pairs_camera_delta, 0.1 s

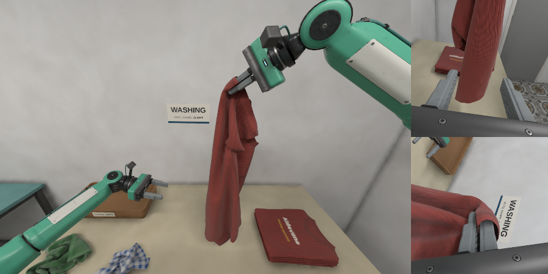R 78 -140 397, -66 32 68, -45 -89 -2, 3. L -184 230 588, 98 19 0, -7 38 -92, 60. Base. Head 0 22. Camera 1634, 0 -93 -38

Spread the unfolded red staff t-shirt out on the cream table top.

R: position x=-6 y=+2 z=-7 rotation rx=-1.1 ry=-7.0 rz=-4.0 grip=-3 | L: position x=+3 y=+2 z=+1 rotation rx=-0.1 ry=+1.4 rz=+0.6 | base forward=+0 left=+0 turn_left=+0.0
